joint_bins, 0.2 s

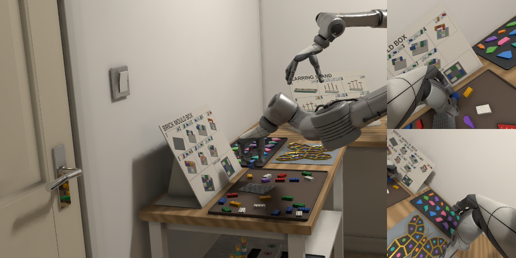R joints 35 103 -27 112 -92 58 -149, 526 -421 297, 0 0 -100, 100 0 0, 104, tips 9 -10 133, 25 112 135, 7 113 135, -11 113 131. L joints 61 27 -72 94 29 -71 76, 698 -23 65, 3 -4 -100, -99 16 -3, 1, tips 18 -38 122, 19 -64 124, 7 -48 72, -10 -45 64. Torso joints 721. Camera 469 1637 528, 24 -95 -19, -97 -23 -6

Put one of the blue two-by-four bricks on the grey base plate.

128 128 128 128 128 128 128 255 128 128 128 128 128 128 128 128 128 128 128 128 121 148 129 133 136 155 107 1 128 128 128 128 128 128 128 128 129 128 128 128 128
